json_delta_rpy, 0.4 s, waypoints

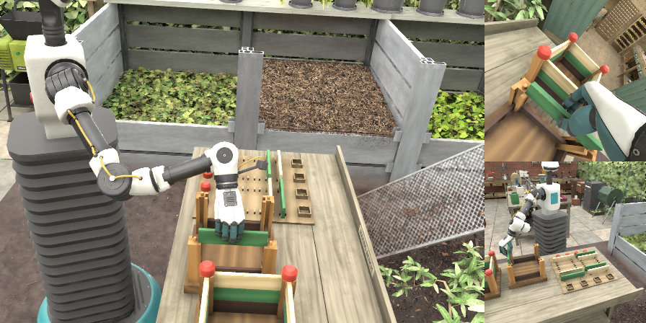R 399 -643 213, 4 3 -100, -15 -99 -4, 7, tips 15 34 125, 21 57 127, 4 55 126, -13 51 122, -27 51 109. Base. Camera 73 -1527 1045, 30 79 -53, 95 -32 5

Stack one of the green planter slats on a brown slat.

{"arm": {"position": {"x": -0.1, "y": 0.0, "z": -32.0}, "grip": 0.00, "thumb": {"thumb_x": -0.2, "thumb_y": 16.1, "thumb_z": -5.0}, "index": {"index_x": -0.3, "index_y": -10.6, "index_z": -3.4}, "middle": {"middle_x": 0.1, "middle_y": -1.9, "middle_z": -0.7}, "ring": {"ring_x": 0.7, "ring_y": -3.9, "ring_z": -1.8}, "little": {"little_x": 0.1, "little_y": 0.0, "little_z": 0.0}}, "base": {"forward": 0.0, "left": -0.1, "turn_left": 0.0}}
